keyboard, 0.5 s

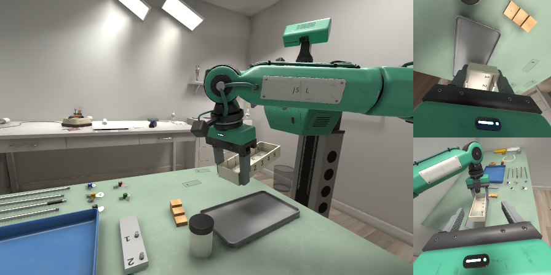R 191 -1 582, -60 42 -68, -75 0 67, 90. L 69 164 418, 17 97 17, -66 -1 75, 64. Camera 1091, 1 19 98, 100 -5 0

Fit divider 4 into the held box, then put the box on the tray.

R> d9 r13 w10 L> a8 f61 s35 k8 e8 j9 x10
